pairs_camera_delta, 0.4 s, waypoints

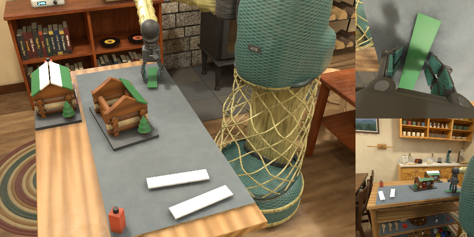R -120 -203 1717, 1 82 57, -100 3 -3, 64. Base. Camera 851, -1 -82 -57

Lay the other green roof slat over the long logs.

position x=+0 y=+1 z=+1 grip=-28 | base forward=+0 left=+0 turn_left=+0.0
